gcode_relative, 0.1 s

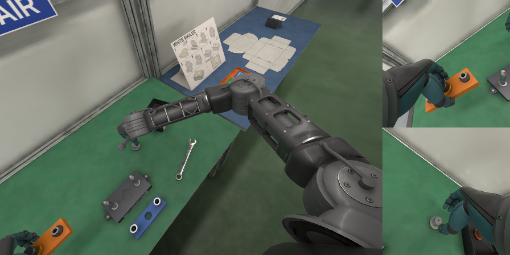R 628 -163 76, 1 0 -100, 100 0 1, 45, tips 15 17 124, 24 76 125, 6 77 125, -10 40 66. L 485 214 193, 3 0 -100, -100 -2 -3, 44, tips 15 -15 124, 24 -73 126, 7 -74 126, -10 -43 56. Base. Camera 204 -55 702, 35 -43 -83, -78 -63 0

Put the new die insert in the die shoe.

T1 G91 G1 X0.5 Y-0.4 Z-6.3 A0.0 B0.0 C0.0 S42.3
T1 M100 (thumb) -0.1 2.9 0.0
T1 M100 (index) -1.0 -1.5 0.0
T2 G91 G1 X0.0 Y0.0 Z0.0 A0.0 B0.0 C0.0 S29.4
T2 M100 (thumb) 1.7 0.1 0.0
